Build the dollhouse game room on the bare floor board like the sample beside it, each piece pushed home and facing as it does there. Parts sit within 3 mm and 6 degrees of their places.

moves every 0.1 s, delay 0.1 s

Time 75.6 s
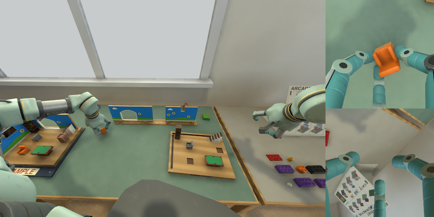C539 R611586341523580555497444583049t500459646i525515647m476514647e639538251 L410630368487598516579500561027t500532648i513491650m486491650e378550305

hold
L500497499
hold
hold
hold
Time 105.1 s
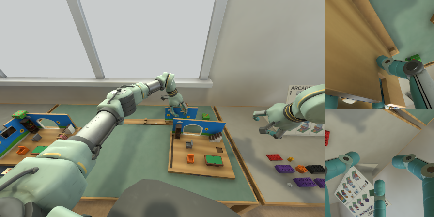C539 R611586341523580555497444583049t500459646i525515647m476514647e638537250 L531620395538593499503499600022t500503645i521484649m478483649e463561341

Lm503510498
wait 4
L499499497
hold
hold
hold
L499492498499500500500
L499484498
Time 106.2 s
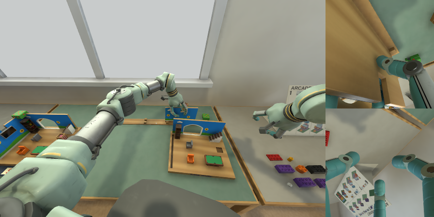C539 R611586341523580555497444583049t500459646i525515647m476514647e638537250 L531620395538593500503499600022t500503645i521484649m478483649e463561341

L499476498
L499472497500500500500
L498477497
hold
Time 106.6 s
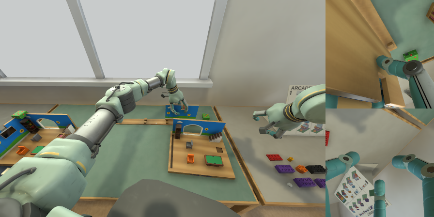C539 R611586341523580555497444583049t500459646i525515647m476514647e638537250 L531614395538593499503500600022t500503645i521484649m478483649e463558341

hold
hold
hold
hold
L495489496500494500500
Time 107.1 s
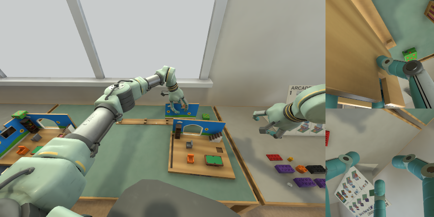C539 R611586341523580555497444583049t500459646i525515647m476514647e638537250 L531612395537593499503500600022t500503645i521484649m478483649e462556341

L490480492500487500500
L481470485500477500500
L472465478500470500500
L465462472500464499500e438488499
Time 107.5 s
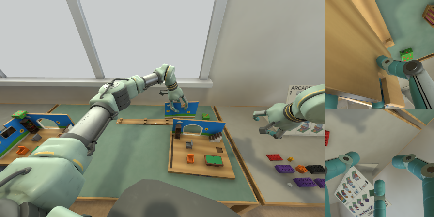C539 R611586341522580555497444583049t500459646i525515647m476514647e638537250 L529608394537593503492500600022t500503645i521484649m478483649e456554342

L460460468500461499500e442487496
L460461467500461499500e448484493
L461462468500462500500e457482492
L465467471499465500500e466482492
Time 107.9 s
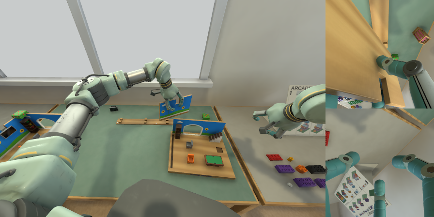C539 R611586341523580555497444583049t500459646i525515647m476514647e639537250 L518596386534593517455500589022t500503645i521484649m478483649e437550341

L468471474499469500500
L473478478499477500500
L477484482500484500500
L484491487
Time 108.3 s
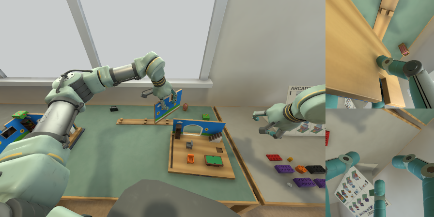C539 R611586341523580555497444583049t500459646i525515647m476514647e638538251 L507588378526593527428500569022t500503645i521484649m478483649e426545339

hold
hold
hold
hold
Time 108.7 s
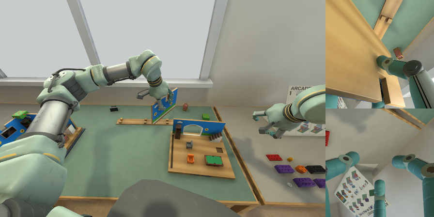C539 R611586341523580555497444583049t500459646i525515647m476514647e638538251 L503586375524593529423500563022t500503645i521484649m478483649e423544337

hold
hold
L500498499
L500498500
hold
hold
L500498499
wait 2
B499502498
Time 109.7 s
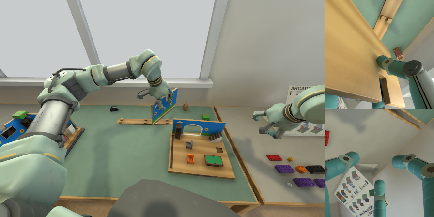C539 R611586341523580555497444583049t500459646i525515647m476514647e638538251 L504586375524593529423500564022t500503645i521484649m478483649e423543338

B495510493
B489521486
B482532478
B477542472
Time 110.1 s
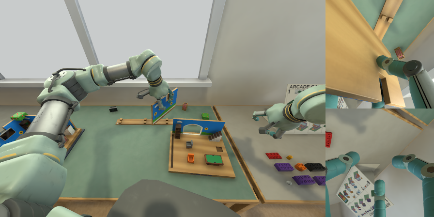C539 R610587341522581555498444583049t500459646i525515647m476514647e636538250 L503586375523593529423499564022t500503645i521484649m478483649e421543337

B473551466
B470558461
B468562458
B467564456
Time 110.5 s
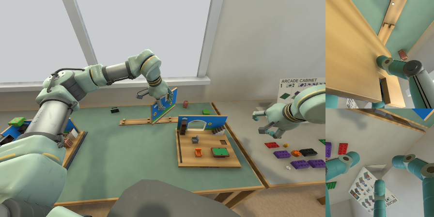C539 R611586341523580555497444583049t500459646i525515647m476514647e638537251 L503586375524593529423500563022t500503645i521484649m478483649e422543338

B468563457
B469560459
B472555463
B475549467
